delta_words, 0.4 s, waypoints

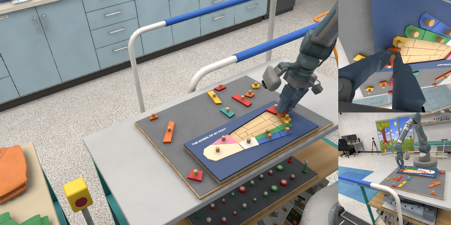R 328 653 879, -30 95 4, -89 -26 -37, 11. Base. Camera 1508, -6 58 81, 99 11 0

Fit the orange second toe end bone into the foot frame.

R left 1 down 9 away 4 tipnear 7 cw 1 tipright 4 close 2 B500500500
